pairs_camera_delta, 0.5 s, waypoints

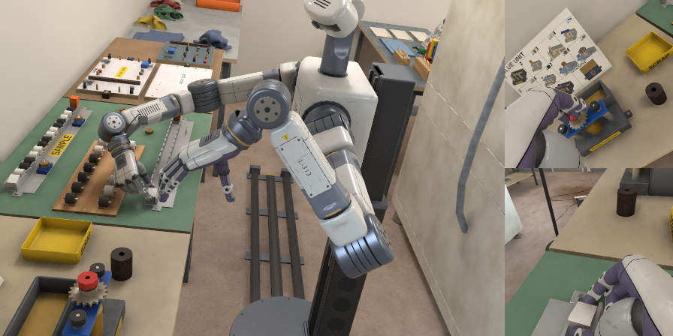R -287 72 1446, 54 74 40, -2 49 -87, 15, tips 16 25 124, 15 65 125, 6 45 63, -11 43 56, -22 42 51. L -99 46 938, -12 87 48, 99 11 5, 96, tips 15 12 123, 21 -106 124, 4 -106 125, -13 -107 122, -28 -104 102. Base. Camera 813, 12 -87 -48

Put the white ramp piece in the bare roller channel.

R: position x=+1 y=-6 z=-4 rotation rx=-0.1 ry=+0.2 rz=-0.4 grip=+1 thumb thumb_x=+0 thumb_y=-2 thumb_z=+0 index index_x=+0 index_y=+2 index_z=+0 middle middle_x=+0 middle_y=+0 middle_z=+0 ring ring_x=+0 ring_y=+0 ring_z=+0 little little_x=+0 little_y=+0 little_z=+0 | L: position x=+0 y=+0 z=+0 | base forward=+0 left=+0 turn_left=+0.0
